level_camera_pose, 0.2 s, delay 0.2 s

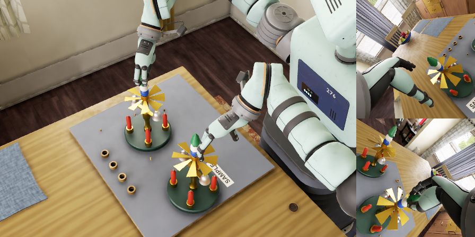R -94 797 816, -9 100 -4, -35 -7 -94, 14, tips 11 25 105, 20 50 105, 5 53 105. L 92 776 572, 0 100 0, 87 0 49, 81, tips 13 10 103, 18 -89 104, 3 -90 105. Camera 1049, 0 76 65, 100 0 0
R476699454491600496465493406014t500500500i500500500m500500500 L523694393500600500587500549081t500500500i500500500m500500500

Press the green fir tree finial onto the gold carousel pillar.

R476701454492600497465494406000t503509498i499497499m500494499 L522694393500600500587500549081
